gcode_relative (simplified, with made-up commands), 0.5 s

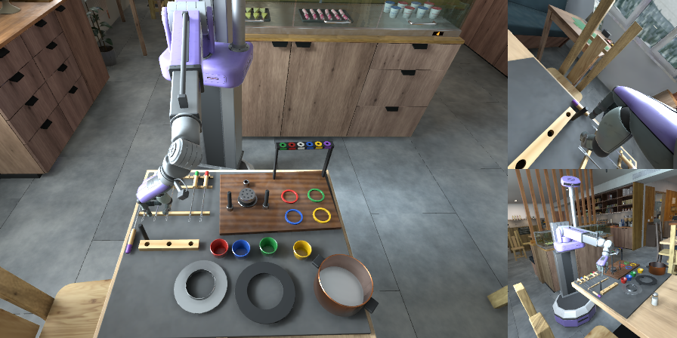R 707 97 149, 0 0 -100, 37 -93 0, 12, tips 15 26 122, 15 69 123, 6 37 87, -8 31 78, -18 32 70. Base. Camera 1129 448 841, -68 -11 -72, -19 98 3

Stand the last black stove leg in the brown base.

G91 G1 X21.0 Y-43.0 Z-15.3 A0.5 B0.3 C-2.1 S11.9
